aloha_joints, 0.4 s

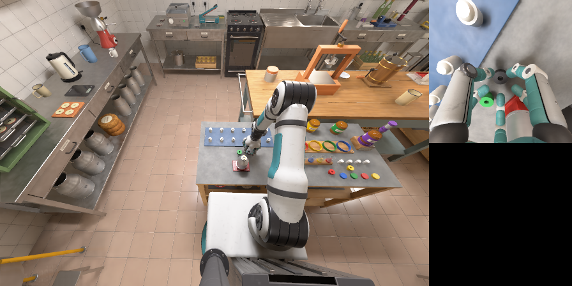R joints 6 53 105 1 23 -168, 556 -51 36, 0 0 -100, -95 31 0, 47, tips 0 -31 146, 30 -10 147, 18 25 147, -18 26 146, -30 -10 146. Torso joints 805. Base. Camera 14 189 929, 55 2 -83, 3 -100 0
[0.106, 0.917, 1.826, 0.010, 0.397, -2.939, 0.29, 0.000, -0.031, 0.146, 0.030, -0.010, 0.147, 0.018, 0.025, 0.147, -0.018, 0.026, 0.146, -0.030, -0.010, 0.146, 0.805, 0.000, 0.000, 0.000]

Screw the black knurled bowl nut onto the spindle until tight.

[0.106, 0.934, 1.818, 0.010, 0.386, -2.938, 0.30, 0.000, -0.031, 0.146, 0.030, -0.010, 0.146, 0.019, 0.025, 0.146, -0.018, 0.026, 0.146, -0.030, -0.010, 0.146, 0.805, 0.000, 0.000, 0.000]
